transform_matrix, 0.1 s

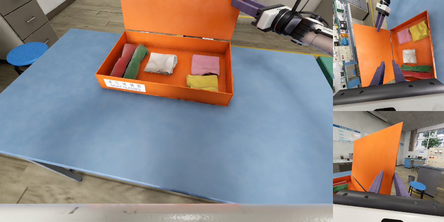R 820 -277 217, 84 55 0, 54 -83 -10, 37. L 633 31 382, 60 -33 -73, -73 15 -66, 27. Base. Head 0 55. Camera 143 -1 462, 57 0 -82, 0 -100 0
right matrix: 0.055 0.544 0.837 0.820 -0.080 -0.833 0.547 -0.277 0.995 -0.097 -0.002 0.217; gripper: 0.037
left matrix: -0.326 -0.733 0.597 0.633 -0.932 0.145 -0.331 0.031 0.156 -0.664 -0.731 0.382; gripper: 0.027
base: 0.000 0.000 0.000
head: -0.001 0.959

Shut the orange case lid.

right matrix: 0.031 0.568 0.822 0.812 -0.053 -0.821 0.569 -0.272 0.998 -0.061 0.005 0.223; gripper: 0.034
left matrix: -0.326 -0.733 0.597 0.633 -0.932 0.145 -0.331 0.031 0.156 -0.665 -0.731 0.383
